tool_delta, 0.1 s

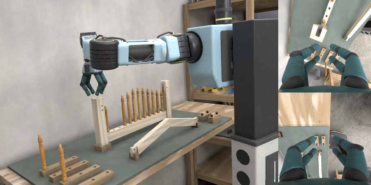R 488 172 1545, 0 100 0, 73 0 -69, 43, tips 19 -30 131, 19 30 131, -19 30 131, -19 -30 131. L -208 187 1126, 0 100 1, 93 0 -36, 26, tips 19 21 131, 19 -21 131, -19 -21 131, -19 20 131. Base. Camera 485, -1 18 98, 100 8 0

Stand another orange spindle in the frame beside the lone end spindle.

R500500500500500500501t500500500i500501500m500501500r500499500 L438500507500499478501t500500500i500500500m500500500r500500500 B500500500
